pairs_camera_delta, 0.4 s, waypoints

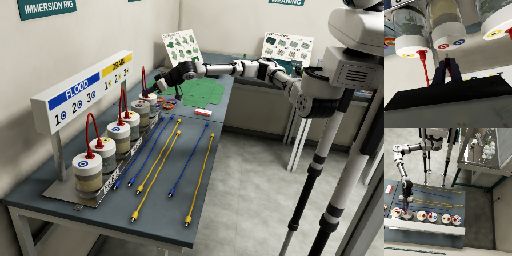R -206 -160 1260, -84 36 39, -22 44 -87, 14. Camera 668, 8 -87 -48

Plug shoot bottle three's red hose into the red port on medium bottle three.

position x=-13 y=+5 z=+10 rotation rx=+0.4 ry=+0.2 rz=+0.3 grip=-14
